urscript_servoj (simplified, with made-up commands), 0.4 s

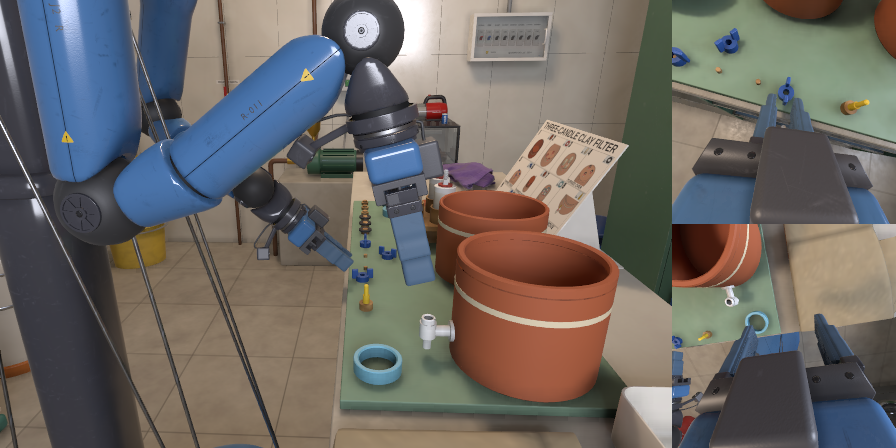R joints 10 -10 137 0 -113 -3, 380 -269 1031, 24 -5 -97, -13 -99 2, 78. L joints -45 -32 108 -44 -47 66, 346 113 859, 74 -1 -67, -2 -100 0, 22. Torso joints 785. Base. Camera 262 -709 1223, 8 94 -33, 100 -9 -1
right: servoj([0.1710, -0.1709, 2.3918, -0.0075, -1.9725, -0.0510])
right: rq_move(42)
left: servoj([-0.7805, -0.5506, 1.8830, -0.7712, -0.8240, 1.1488])
left: rq_move(196)
set_torso([0.785])
set_base([0.000, 0.000, 0.0000])

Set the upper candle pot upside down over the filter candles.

right: servoj([-0.0628, -0.0358, 2.2885, -0.0476, -1.9770, 0.1915])
right: rq_move(190)
left: servoj([-0.4319, -0.5469, 2.0749, -0.3476, -0.8738, 0.4417])
left: rq_move(185)
set_base([0.000, 0.000, -0.0003])
